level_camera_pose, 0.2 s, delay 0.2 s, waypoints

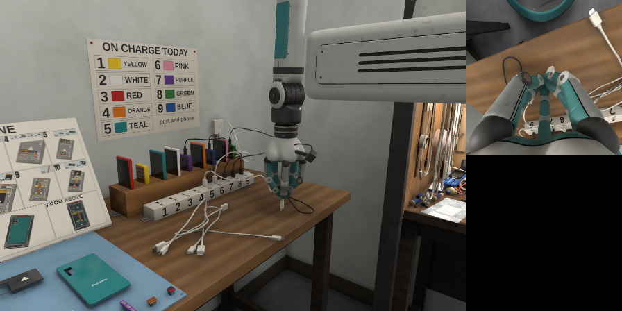R 131 284 779, 0 100 0, -90 0 43, 2, tips 0 -7 145, 10 -2 146, 5 8 145, -5 9 146, -10 -3 147. Base. Camera 354, 0 23 97, 100 1 0
R533571445500600500410500543002t500500500i500500500m500500500r500500500l500500500 B500500500

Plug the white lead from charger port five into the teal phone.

R533571445500600500409500542000t500515490i487503492m493490492r508488492l512504492
